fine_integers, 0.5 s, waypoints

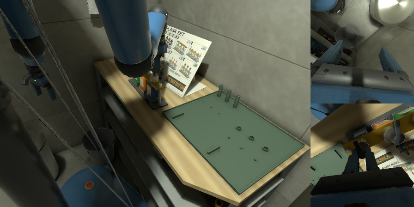R 471 16 896, -1 1 -100, 56 83 0, 21. L 143 510 682, 0 0 -100, -30 95 0, 94. Base. Camera -111 -480 1290, 61 51 -61, 66 -75 2
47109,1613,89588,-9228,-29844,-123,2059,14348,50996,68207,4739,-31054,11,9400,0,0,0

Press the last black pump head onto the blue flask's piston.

47123,1614,89870,-9227,-29836,-95,959,14355,50975,68235,4738,-31051,12,9400,5,2,-1
